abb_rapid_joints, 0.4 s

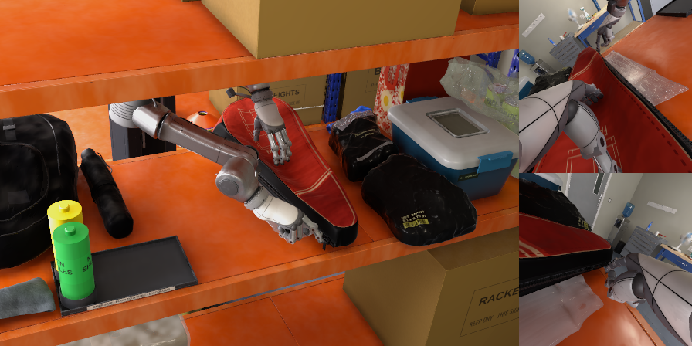R joints 74 49 -81 60 100 -26 6, 874 -276 20, 12 26 -96, 94 29 19, 0, tips 27 85 102, 31 119 131, 6 43 71, -11 40 63. L joints 89 35 -96 122 41 -74 103, 565 -55 50, 1 0 -100, -96 26 -1, 104, tips 8 21 127, 25 -124 128, 7 -124 128, -11 -124 124. Torso joints 686. Base. Camera 1664 -1295 1064, -56 62 -55, 72 69 5
T_ROB_R: MoveAbsJ [73.7,48.6,-80.8,60.5,100.4,-26.2,6.4], vmax, fine, tool0;
T_ROB_R: g_MoveTo 0.0;
T_ROB_R: Set_thumb [27.2,85.3,102.2];
T_ROB_R: Set_index [30.8,119.0,130.6];
T_ROB_R: Set_middle [5.6,43.4,70.7];
T_ROB_R: Set_ring [-10.5,40.4,63.0];
T_ROB_L: MoveAbsJ [88.7,35.3,-95.7,122.3,41.5,-73.6,103.3], vmax, fine, tool0;
T_ROB_L: g_MoveTo 103.7;
T_ROB_L: Set_thumb [7.5,21.4,126.6];
T_ROB_L: Set_index [25.0,-123.7,128.0];
T_ROB_L: Set_middle [6.7,-124.2,128.5];
T_ROB_L: Set_ring [-11.3,-124.3,124.4];
Set_torso [686.0];
Set_base [0.0,0.0,0.0];

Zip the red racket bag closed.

T_ROB_R: MoveAbsJ [73.4,45.6,-78.6,54.7,101.9,-27.2,4.1], vmax, fine, tool0;
T_ROB_R: Set_thumb [27.5,85.6,103.1];
T_ROB_R: Set_index [30.1,120.8,130.3];
T_ROB_R: Set_middle [6.0,43.1,69.8];
T_ROB_R: Set_ring [-10.5,40.5,63.0];
T_ROB_L: MoveAbsJ [88.4,35.3,-96.0,122.0,41.5,-72.9,102.7], vmax, fine, tool0;
T_ROB_L: Set_thumb [7.6,23.0,126.6];
T_ROB_L: Set_index [25.4,-120.1,129.5];
T_ROB_L: Set_middle [7.3,-123.5,128.8];
T_ROB_L: Set_ring [-11.5,-124.7,124.6];
Set_base [0.2,0.0,0.0];
